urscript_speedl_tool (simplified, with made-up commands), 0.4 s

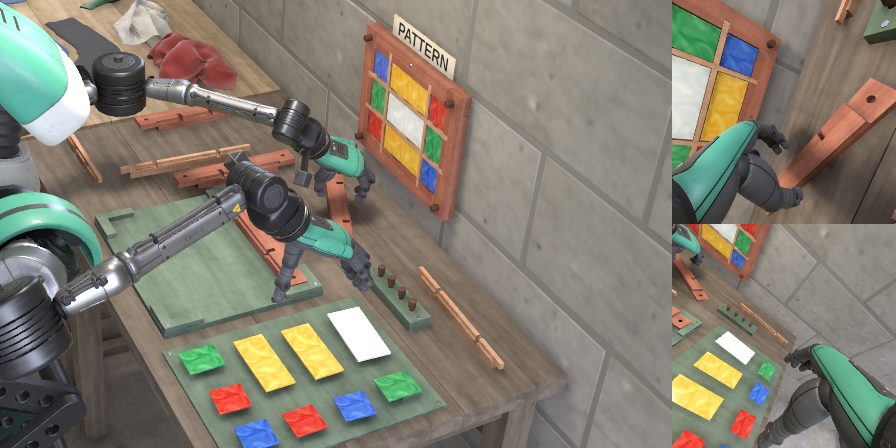R 37 928 1200, 0 100 0, 88 0 48, 96, tips 15 -12 123, 21 106 124, 4 106 125, -13 107 122, -28 104 102. L 85 1118 1736, -3 91 41, -100 0 -8, 55, tips 15 -12 125, 24 -82 126, 7 -82 126, -10 -40 66, -21 -39 60. Base. Camera 1159, 4 57 82, 100 -7 0

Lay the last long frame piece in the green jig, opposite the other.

right: speedl(in_tool([0.000, 0.000, 0.000, 0.00, 0.00, 0.00]), a=5)
right: rq_move(0)
right: set_thumb([0.000, 0.000, 0.000])
right: set_index([0.000, 0.000, 0.000])
right: set_middle([0.000, 0.000, 0.000])
right: set_ring([0.000, 0.000, 0.000])
right: set_little([0.000, 0.000, 0.000])
left: speedl(in_tool([0.031, -0.001, 0.071, 0.00, -0.02, -0.02]), a=5)
left: rq_move(141)
left: set_thumb([0.000, -0.016, 0.000])
left: set_index([0.000, 0.018, 0.000])
left: set_middle([0.000, 0.019, 0.000])
left: set_ring([0.000, 0.000, 0.000])
left: set_little([0.000, 0.000, 0.000])
set_base([0.000, 0.000, 0.000])
